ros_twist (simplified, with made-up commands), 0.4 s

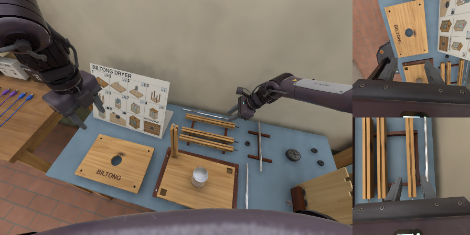R 580 -306 105, 16 45 -88, 96 -29 2, 39. L 415 219 373, 0 0 -100, 82 -57 -1, 59. Base. Head -4 54. Camera 129 -6 743, 58 -4 -81, -7 -100 0

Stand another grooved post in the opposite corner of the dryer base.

right_twist: {linear: {x: -0.002, y: -0.010, z: -0.023}, angular: {x: 0.06, y: 0.02, z: -0.06}}
right_gripper: {position: 0.039}
left_twist: {linear: {x: 0.000, y: 0.000, z: 0.000}, angular: {x: 0.00, y: 0.00, z: 0.00}}
left_gripper: {position: 0.059}
cmd_vel: {linear: {x: 0.000, y: 0.000}, angular: {z: 0.000}}
head: {pan: 0.00, tilt: 0.00}
